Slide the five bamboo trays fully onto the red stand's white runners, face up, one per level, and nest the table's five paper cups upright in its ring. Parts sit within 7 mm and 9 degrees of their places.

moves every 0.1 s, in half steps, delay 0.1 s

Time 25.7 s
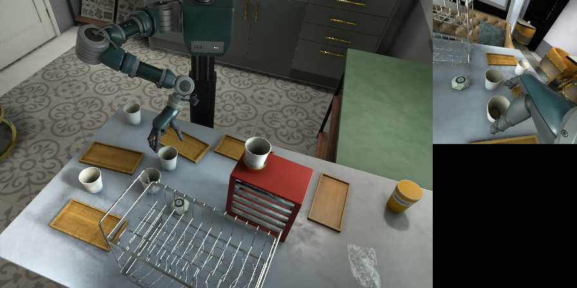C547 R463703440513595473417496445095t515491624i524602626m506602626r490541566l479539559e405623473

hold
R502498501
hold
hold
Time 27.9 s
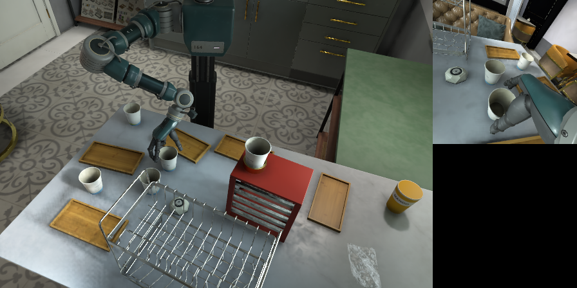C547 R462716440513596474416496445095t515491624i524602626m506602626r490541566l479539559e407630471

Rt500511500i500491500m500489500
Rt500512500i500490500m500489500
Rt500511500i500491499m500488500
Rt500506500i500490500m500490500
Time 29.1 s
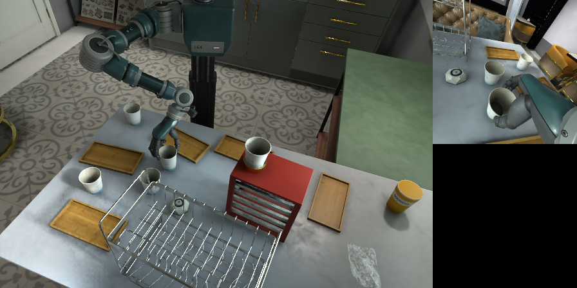C547 R462714440513596474416496445066t515508624i524589625m506587625r491541562l479539556e407629471

R502450501
R502446501r500501498l500501498
R502454501
R503470503t500507500i500496500m500495500r500501499
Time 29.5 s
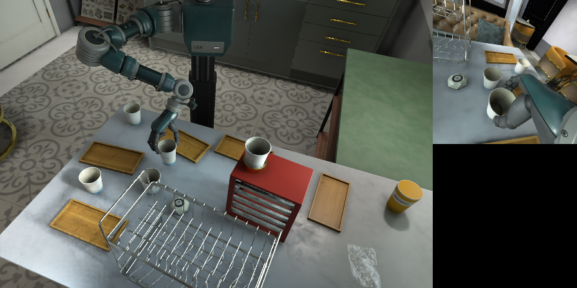C547 R462705440513596474416496445065t515508624i524589625m506587625r490541559l479540554e405624473

hold
hold
hold
hold
R514484496499498502500
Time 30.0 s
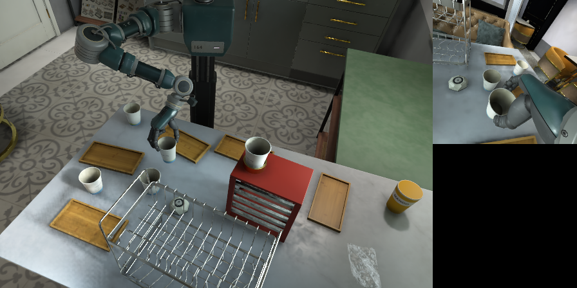C547 R462702440513596474416496445063t515509624i524588625m506586626r490541559l479541553e404622473

R527466487499496502500e518478492
R546444474500494503500e534462485
R559430469500494503500
R567418465499492504500
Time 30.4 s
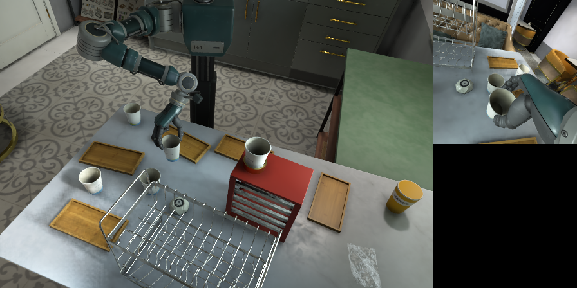C547 R468695436512596474418495443062t515509624i524587625m506585626r490541559l479541553e408618472

R568414464499492504500
R570412462500490503500
R570410462500490503500
R567410463499490502500t501506500i500497500m500495499r500501499
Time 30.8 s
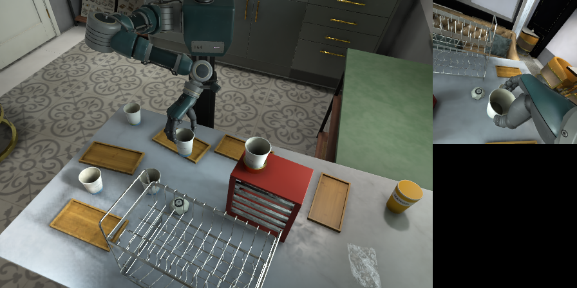C547 R482678428512596475422493438062t515510624i524587625m506585626r490541559l479541553e418609468

R566408464499490502500
R564408466500490500500
R564406466503490500500
R564408466501488498500
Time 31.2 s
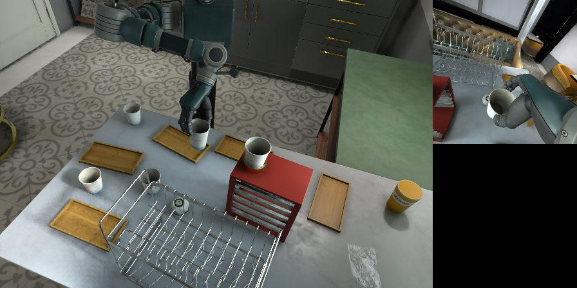C547 R494660421512596476426493433061t515510624i524586625m507584625r490542558l479541553e427600467

R564408466501488498500
R568410464501486498500
R571412461501486498500
R575422456501484498500
